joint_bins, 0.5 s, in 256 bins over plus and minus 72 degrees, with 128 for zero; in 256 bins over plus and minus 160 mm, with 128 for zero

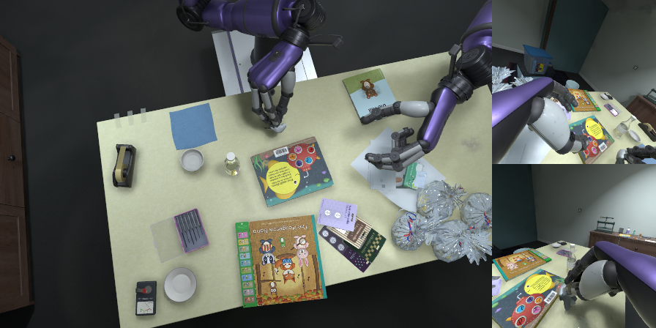R joints 6 2 -50 119 -61 -109 105, 597 -163 132, 59 -5 -80, 25 -94 24, 0, tips 27 70 218, 41 86 219, 11 90 221, -18 75 98, -39 73 89. L joints 44 45 -56 101 82 -30 43, 758 94 223, -15 -83 -53, -98 17 0, 95, tips 27 -22 217, 41 -143 220, 11 -143 219, -17 -70 115, -37 -68 104. Torso joints 535. Camera 985 -352 1157, -24 6 -97, 22 98 0

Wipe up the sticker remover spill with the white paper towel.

128 128 128 128 128 128 128 0 128 128 128 128 128 128 128 128 128 128 128 128 128 128 128 128 128 128 128 128 128 128 144 128 128 128 128 128 128 128 128 128 128 128 128 128 128 128 128
